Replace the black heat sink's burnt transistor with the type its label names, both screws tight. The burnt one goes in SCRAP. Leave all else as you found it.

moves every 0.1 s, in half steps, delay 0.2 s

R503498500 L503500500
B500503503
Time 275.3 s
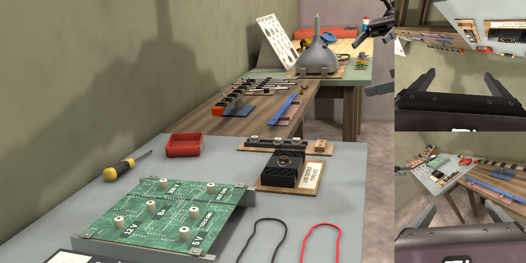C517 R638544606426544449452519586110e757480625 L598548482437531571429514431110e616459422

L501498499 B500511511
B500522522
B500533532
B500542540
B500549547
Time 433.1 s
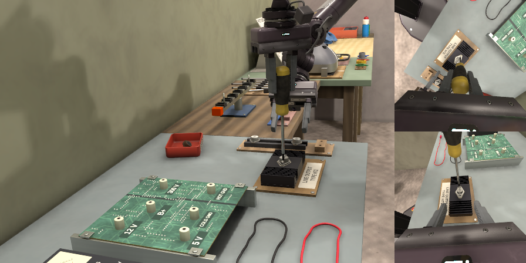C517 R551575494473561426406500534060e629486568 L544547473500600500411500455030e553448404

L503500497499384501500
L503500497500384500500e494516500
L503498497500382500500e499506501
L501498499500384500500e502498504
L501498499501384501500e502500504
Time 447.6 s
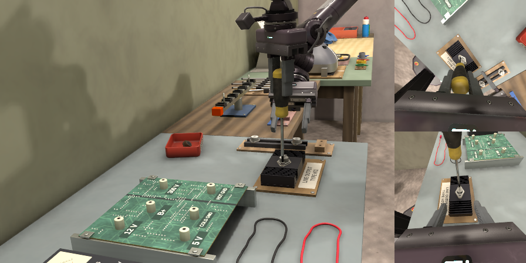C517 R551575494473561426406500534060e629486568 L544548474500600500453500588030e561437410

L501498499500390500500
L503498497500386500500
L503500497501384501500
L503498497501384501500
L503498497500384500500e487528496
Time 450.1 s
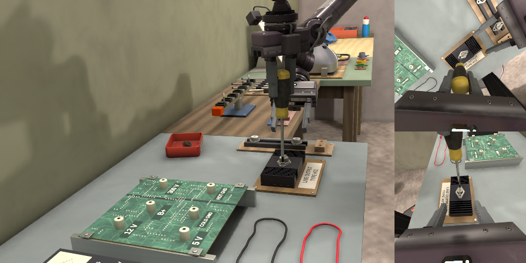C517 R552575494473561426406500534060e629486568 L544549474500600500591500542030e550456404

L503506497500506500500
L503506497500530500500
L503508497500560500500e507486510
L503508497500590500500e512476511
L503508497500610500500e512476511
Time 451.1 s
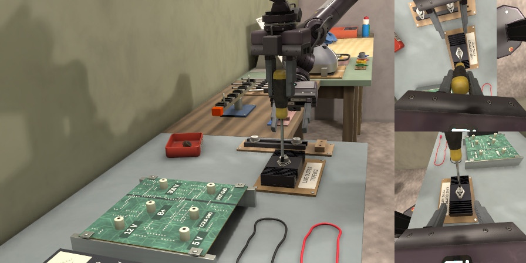C517 R552575494473561426406500534060e629486568 L544549474500600500572500431030e554447406

L504508496500620500500e523472519
L503508497500620500500e523476522
L503508497500618500500e520480519
L503508497500618500500e510492512
L503508497500620500500e502502504
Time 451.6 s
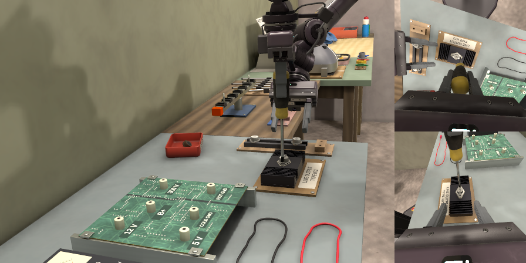C517 R552575494473561426406500534060e629486568 L544549474500600500469500405030e561438411

L501508496501620499500e496506502
L501508496501620499500e494508500
L503508497501620499500e494508500
L503508497500622500500e500504506
L503508497500622500500e502502507
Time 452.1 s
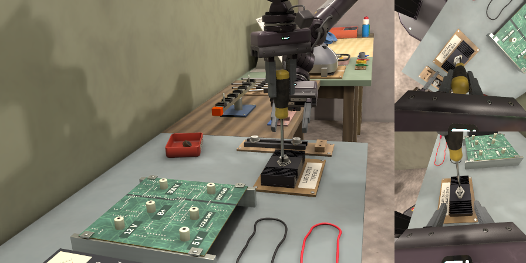C517 R551575494473561426406500534060e629486568 L544549474500600500400500496030e562436412

L503508497500624500500e499504504
L503508497500624500500e497506503
L503508497501622499500e497508503
L503508497501606499500e502502507
L503508497500584500500e509496514
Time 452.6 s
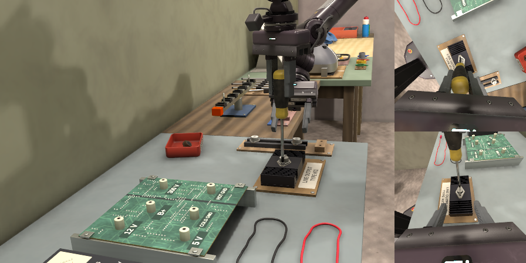C517 R552575494473561426406500534060e629486568 L544549474500600500451500587030e562436412

L504508498500552500500
hold
L504508496500514500500
L504508496
hold
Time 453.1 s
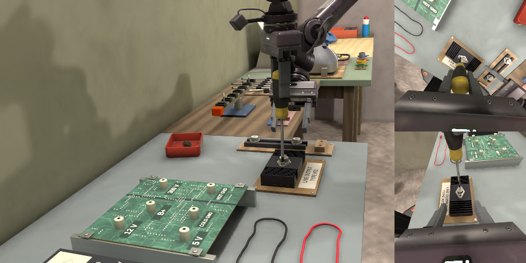C517 R552575494473561426406500534060e629486568 L544549474500600500484500599030e564435413

L503506497500510500500
L504498498500504500500
L506488497500496500500
L504486496500478500500
L503488497500454500500
L503492497501422501500
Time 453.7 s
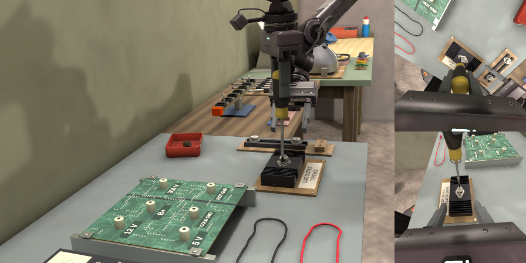C517 R551575495473561426406500534060e629486568 L544548474500600500483500599030e564434412

L501494496501396501500
L501494496500386500500
L501492499500384500500
L501490499500384500500
L503490497500384500500
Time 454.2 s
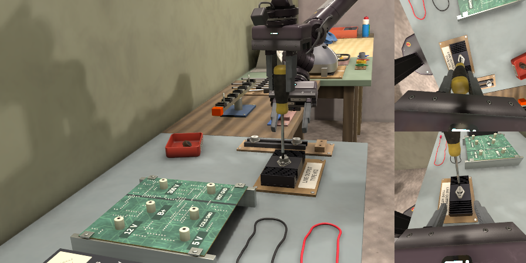C517 R551575494473561426406500534060e629486568 L544546473500600500418500557030e559439408

L504490498500384500500
L504488501501384501500e487526496
L504490504501384501500e490524502
L506494508500384500500e492526506
L507496510500384500500e498516514
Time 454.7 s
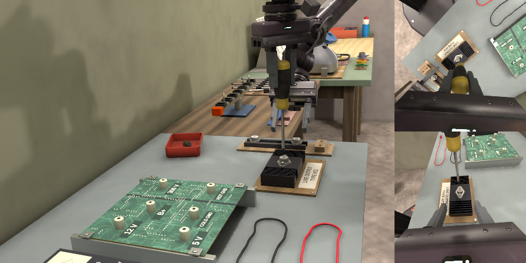C517 R551575494473561426406500534060e629486568 L544544474500600500413500451030e554447404

L509498511500384500500e505502518
L507498513500384500500e503506517
L507498510500382500500e505502515
L506498508500382500500e506498514
L504498507500384500500e503502514
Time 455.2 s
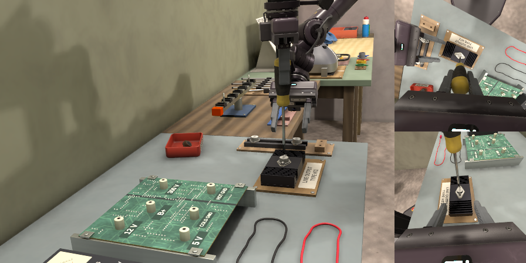C517 R552575494473561426406500534060e629486568 L546543477500600500506500400030e553451407

L504498507500384500500e505500513
L504498507500384500500e503504511
L504498504500384500500e502506510
L504498504500382500500e503500508
L503500503501382501500e503498508
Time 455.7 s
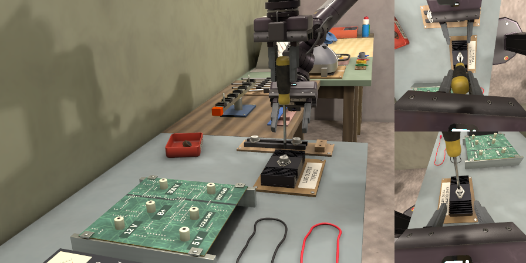C517 R551575494473561426406500534060e629486568 L547543480500600500592500462030e554450409

L503500500500388500500e502504507
L503500497500412500500
L503500497500440500500
L501500499500470500500
L503500497500490500500
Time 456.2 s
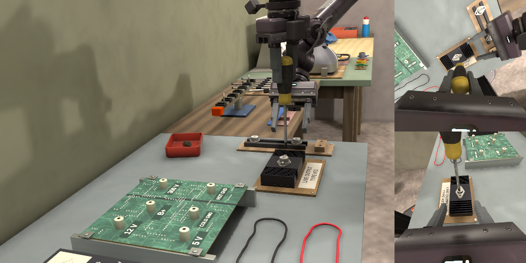C517 R551575494473561426406500534060e629486568 L547543481500600500577500564030e554452410

L503498497
hold
hold
L500506497
L498514496
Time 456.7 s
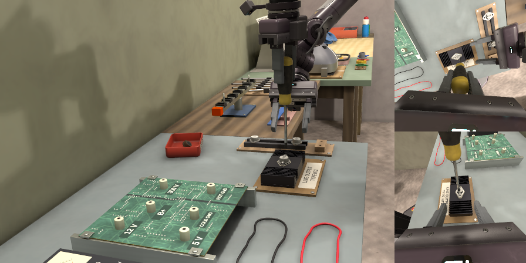C517 R551575494473561426406500534060e629486568 L547544481500600500571500570030e554453410

L500516497
L501514499
L503512497
L503510497501506501500e502500507
L503506497500532500500e506490508
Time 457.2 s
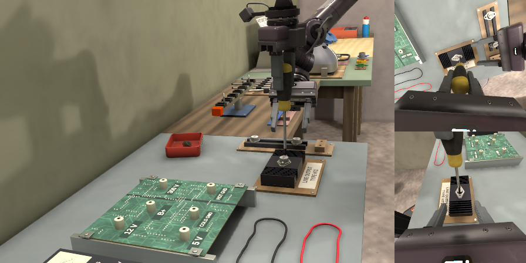C517 R551575494473561426406500534060e629486568 L547548481500600500571500570030e553455411

L501506499500564500500
L501506499500590500500
L503506497500608500500e516472512
L503506497501618501500
L503506497501620501500
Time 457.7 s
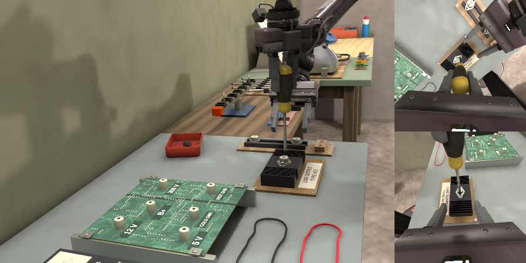C517 R552575494473561426406500534060e629486568 L547548481500600500599500513030e556449412

L503506497500618500500e522470518
L503506497500618500500
L503506497500618503500
L503506497501618501500
L501506496501618501500e507496507
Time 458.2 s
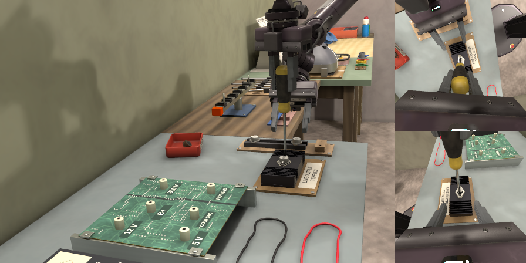C517 R551575494473561426406500534060e629486568 L547548481501600500563499423030e560442415

L501506496501620501500e502502504
L500506497501618501500e502502504
L500506497501618501500e499504504
L503506497501618501500e497506503
L501506499501618501500e496508502
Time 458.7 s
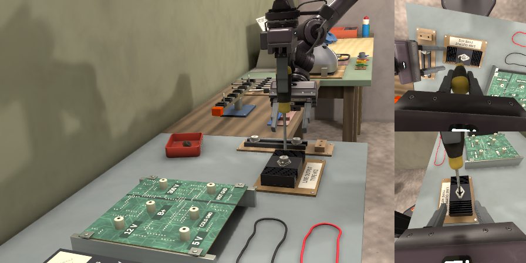C517 R551575494473561426406500534060e629486568 L547548481501600500458500409030e563439416

L500506497501618501500e496508502
L500506497501618501500e497506500
L500506497501618501500e499504501
L501506499500620500500e499504504
L501506499500620500500e499504504
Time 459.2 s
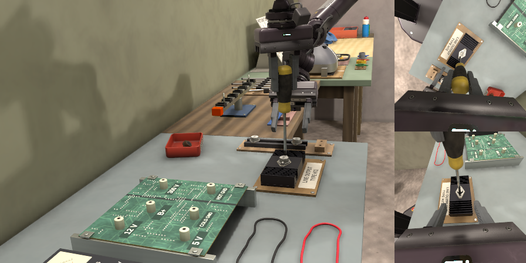C517 R552575494473561426406500534060e629486568 L547548481500600500400500498030e563439416

L503506497501616499500e496508499
L501506496503600500500e489516495
L503504497501580501500e486518495
L503496497500546500500
L501488499500510500500
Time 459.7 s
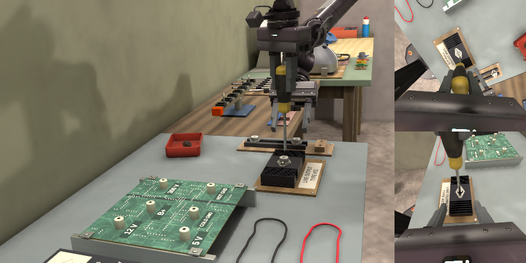C517 R552575494473561426406500534060e629486568 L547548481500600500452500588030e562440415

L503488497500466500500
L504494496500428500500
L503498497500402500500
L500498497500388500500
L500498497501384501500
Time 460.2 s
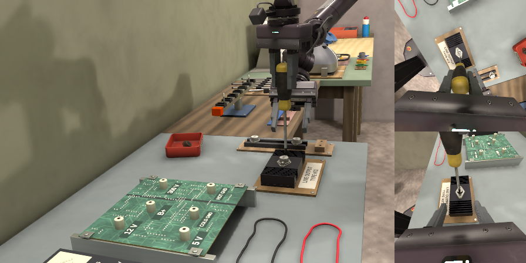C517 R552575494473561426406500534060e629486568 L547547481500600500420500560030e559443413

L503498497501386501500
L504498498500384500500e489526498
L503498497500384500500
L503498497500384500500e490526499
L503498497500384500500e496514502
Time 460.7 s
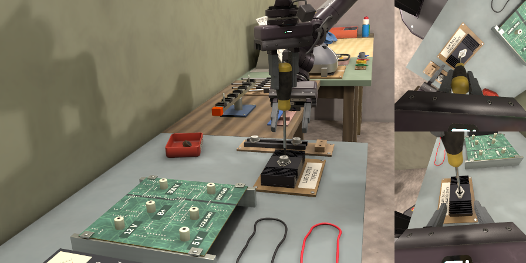C517 R551575494473561426406500534060e629486568 L547547481500600500406500465030e555450411

L501498499500384500500e503500506
L501498499500384500500e500504503
L503498497500384500500e500504506
L503498497500384500500e503498506
L501500499500384500500e503500506
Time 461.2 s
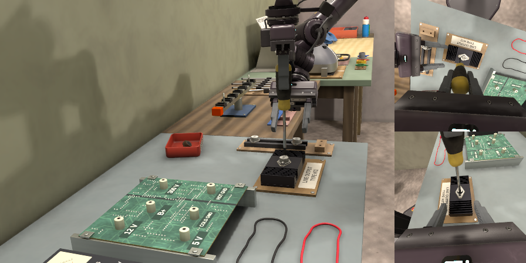C517 R551575494473561426406500534060e629486568 L547547481500600500501500400030e553453410

L501498499500382500500e502502507
L501498499500382500500e500502506
L503498497500384500500e499506504
L503498497500384500500e502502504
L501498499500386500500e503498506
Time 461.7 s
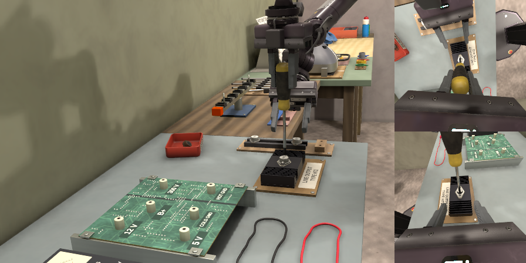C517 R551575494473561426406500534060e629486568 L547547481500600500586500448030e553453411

L501498499500396500500e502500504
L503500497500412500500
L501508496500448500500
L501514496500490500500
L501510499500536500500
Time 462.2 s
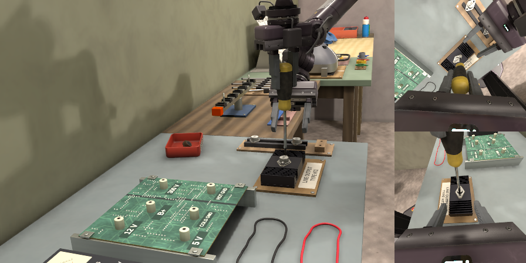C517 R552575494473561426406500534060e629486568 L547547481500600500592500539030e553454410

L503504497500572500500e510482510
L503504497501598501500
L503504497501614501500
L503506497500618500500
L503506497500618500500
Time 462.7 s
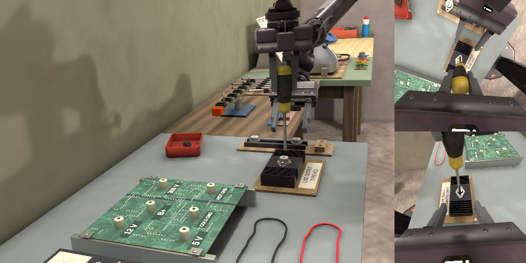C517 R552575494473561426406500534060e629486568 L547548481500600500596500473030e555450412

L503506497501618501500
L503504497501620501500
L503506497501620501500e525468520
L503506497501620501500
L503504497500620503500e519482515
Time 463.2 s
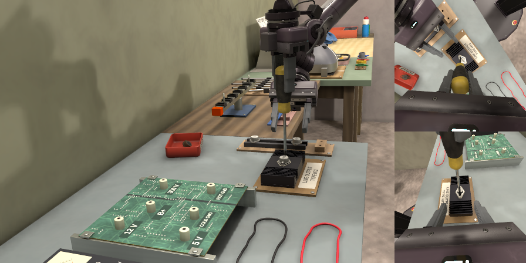C517 R552575494473561426406500534060e629486568 L547548481501600500529500404030e559444414

L503504497500618503500e507498510
L500504497500618500500e502502504
L500504497500620500500e500504503
L501504496501620501500e500502503
L501504496501618501500e499502501
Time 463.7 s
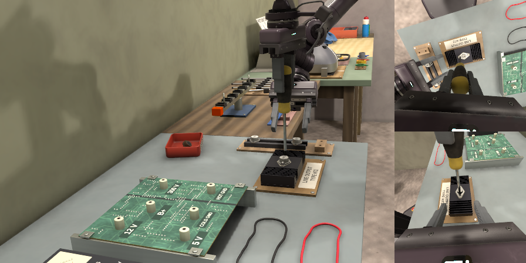C517 R552575494473561426406500534060e629486568 L547548481500600499426500433030e563439416

L500504497500618500500e497506503
L500504497500618500500e497508503
L500506497501620501500e497506503
L503506497501618501500e497506503
L503504497501606501500e492512500
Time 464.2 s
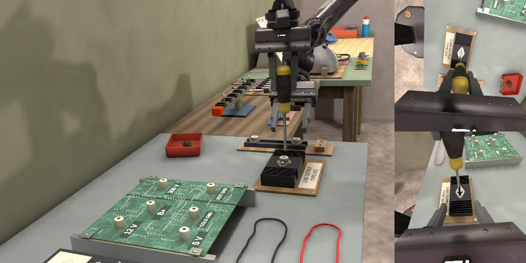C517 R552575494473561426406500534060e629486568 L547548481500600500407500537030e563439416

L501504499500590500500e490516499
L500504497501554499500
hold
L503504497501504501500
hold
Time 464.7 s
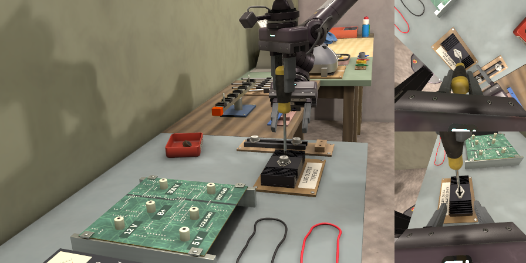C517 R551575494473561426406500534060e629486568 L546548481501600500458500591030e562440416

hold
L501496499
L503488497500496500500
L503488497500464500500
L503494497501428501500
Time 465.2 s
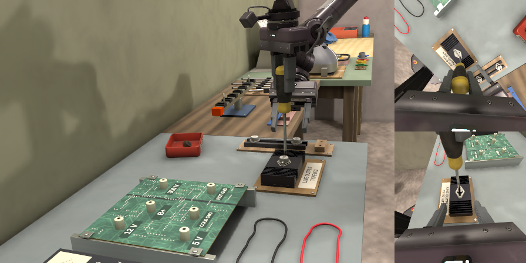C517 R551575495473561426406500534060e629486568 L546548481500600500457500590030e562440415

L501496496501402501500
L501498496500390500500
L503500497500386500500
L501498499500384500500
L503498497500382500500
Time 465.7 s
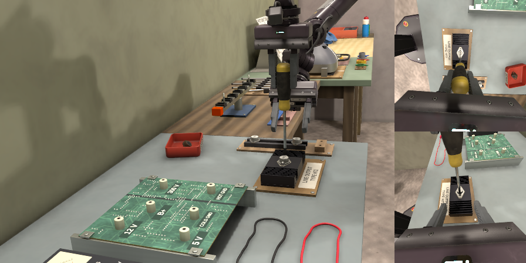C517 R551575494473561426406500534060e629486568 L547547481500600500405500532030e558445413

L503498497500384500500
L503498497500384500500e493522502
L503500497500384500500e497512503
L501498499500384500500e502500504
L503498497500384500500e503496506
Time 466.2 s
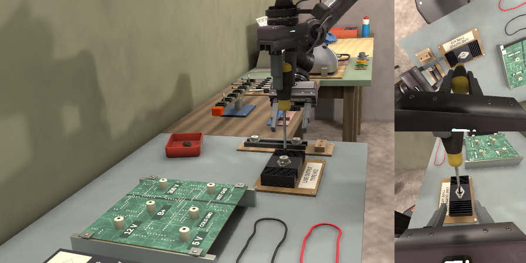C517 R551575494473561426406500534060e629486568 L547547481500600500439500421030e553454410

L503498497500384500500e500504503
L501498499501384501500e500504503
L501498499500382500500e503498506
L503498497500382500500e502502507
L503498497500384500500e502500507
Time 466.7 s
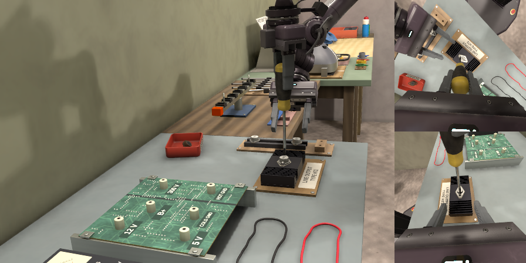C517 R551575494473561426406500534060e629486568 L547547481500600500545500411030e553453410

L501498499500384500500e500504506
L501498499500384500500e500506506
L503500497500386500500e503500506
L503498497500396500500
L503500497500412500500
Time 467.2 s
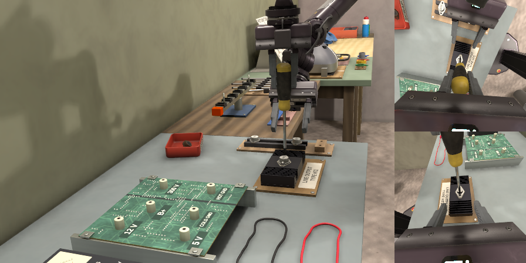C517 R551575494473561426406500534060e629486568 L547547481500600500599500490030e553454411

L500508497500448500500
L500514497500490500500
L503510497500534500500
L503504497501572501500
L503504497500600500500e512476511
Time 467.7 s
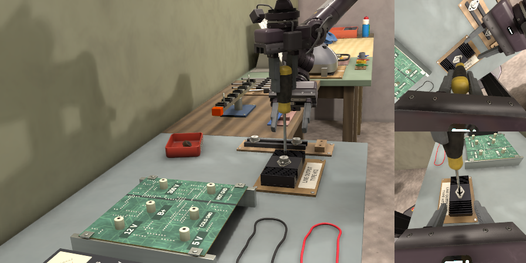C517 R551575494473561426406500534060e629486568 L547548481500600500593500536030e552457410

L501504499500614500500
L503504497500618500500
L503504497501618501500e517468514
L503504497501620501500
L503504497501620501500
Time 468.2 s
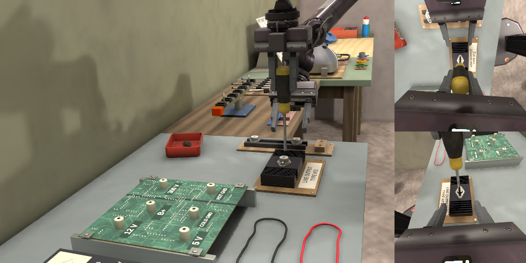C517 R551575494473561426406500534060e629486568 L547548481500600500582500443029e555451412

L503504497500620500500e525470518
L503504497500620500500
L503504497501618501500
L501504496501620501500e510490510
L501504496501620501500e502502507
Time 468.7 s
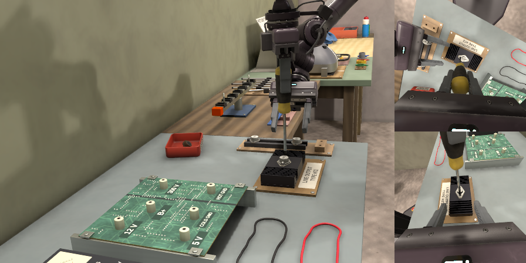C517 R552575494473561426406500534060e629486568 L547548481500600500484500401029e561441415

L501504496501618501500e499504504
L501504496501620501500e499506504
L500504497500620500500e497508503
L500504497500618500500e497508503
L500504497501618501500e497506503
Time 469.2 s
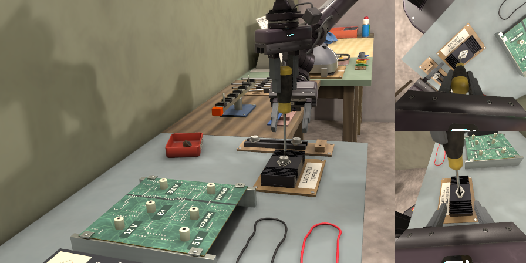C517 R552575494473561426406500534060e629486568 L547548481500600500402500482029e563439416

L501504496501620501500e502502504
L501504499501618501500e497508503
L501504499501606501500e490514499
L500504497500590500500e489516498
L500496497500554500500
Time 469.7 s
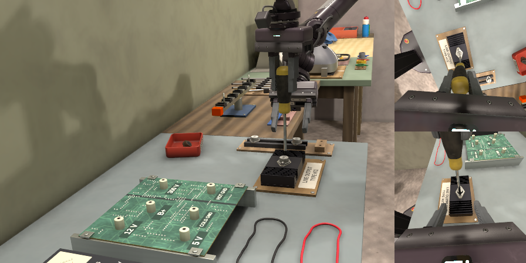C517 R552575494473561426406500534060e629486568 L547549481500600500431500573029e563440416

L501488496501512501500
L503488497501466501500
L503494497500428500500
L503498497500404500500
L501498499500390500500
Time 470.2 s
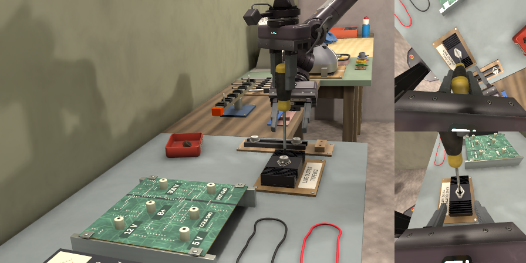C517 R551575494473561426406500534060e629486568 L547547481500600500441500580029e561441414

L501498499500384500500
L503498497500384500500
L503498497501384501500e486528495
L503498497501384501500
L503498497500384500500e493520499
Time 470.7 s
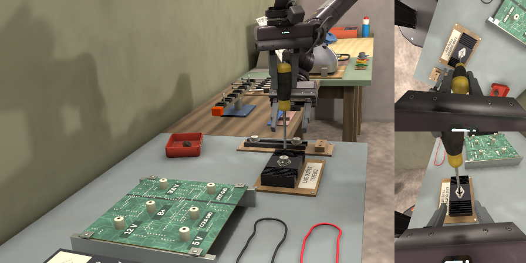C517 R551575494473561426406500534060e629486568 L547547481500600500403500476029e555451411

L503500497500384500500e497512503
L501498499500384500500e500504503
L503498497500384500500e500504503
L503498497500384500500e502502504
L503498497500384500500e502500504
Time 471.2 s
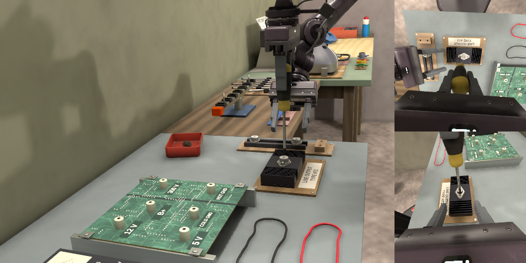C517 R551575494473561426406500534060e629486568 L547547481500600500468500405029e553454410

L501498499500384500500e503498506
L501498499500382500500e503498506
L501498499500382500500e499508504
L503498497500384500500e500504503
L503498497500384500500e502500504
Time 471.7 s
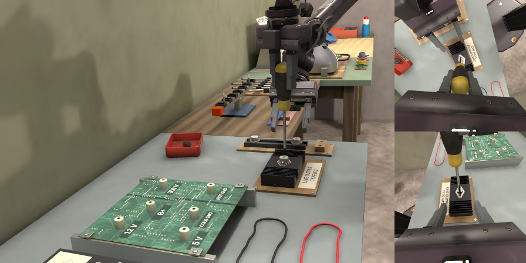C517 R551575494473561426406500534060e629486568 L547547481500600500572500431029e554453411

L501498499500386500500e502500504
L501498499500396500500e503498506
L503500497500412500500e502502504
L503508497500448500500
L501514496
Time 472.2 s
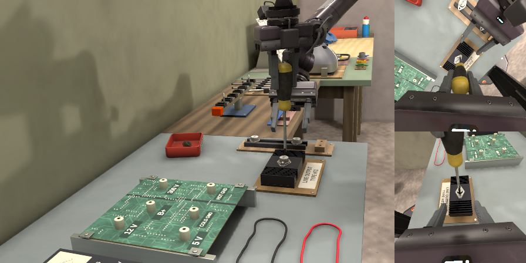C517 R551575494473561426406500534060e629486568 L547547481500600500596500527029e554453411

L500510497500498500500
hold
hold
L503504497501538501500
L503504497501578501500
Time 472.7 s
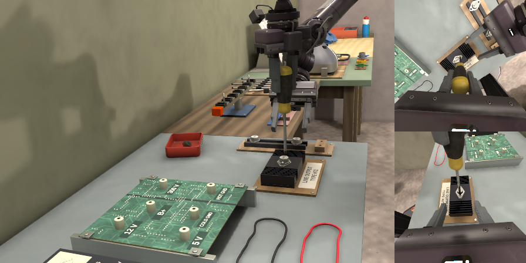C517 R552575494473561426406500534060e629486568 L547549481500600500591500542029e553455411

L503504497500600500500e513474512
L503504497500612500500
L503504497500618500500e519470515
L503504497501620501500
L503504497501620501500e523468516
